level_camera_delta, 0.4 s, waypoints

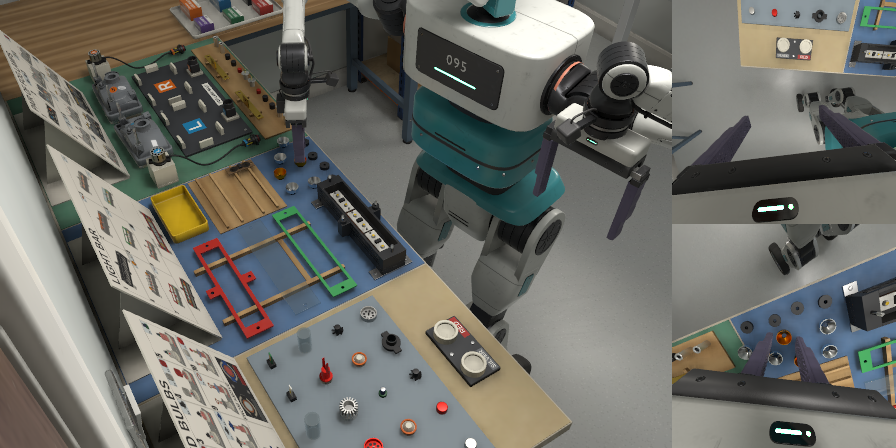R -111 1041 1263, 0 100 0, 1 0 -100, 42. L 373 766 771, 0 100 0, -68 0 73, 128. Base. Camera 1908, -2 72 70, 100 2 0

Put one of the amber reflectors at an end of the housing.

R499519500 L500500500 B500500500
